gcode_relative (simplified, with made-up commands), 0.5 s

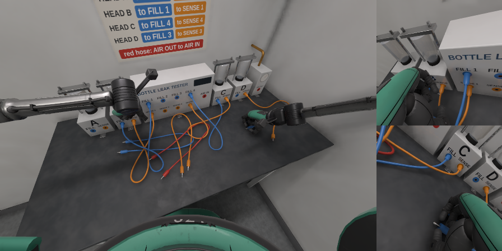R 493 -289 852, -1 3 -100, 93 36 0, 8, tips 18 31 107, 18 63 108, 6 43 74, -10 40 66, -21 39 59. L 460 192 979, 22 -15 -96, -57 -82 0, 14, tips 17 -27 107, 17 -67 108, 6 -44 74, -10 -40 66, -21 -39 59. Base. Head 0 47. Camera 109 0 1351, 63 0 -78, 0 -100 0

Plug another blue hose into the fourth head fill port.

T1 G91 G1 X-13.5 Y-3.8 Z-6.6 A-0.2 B0.1 C3.5 S7.8
T2 G91 G1 X0.0 Y0.0 Z0.0 A0.0 B0.0 C0.0 S13.9
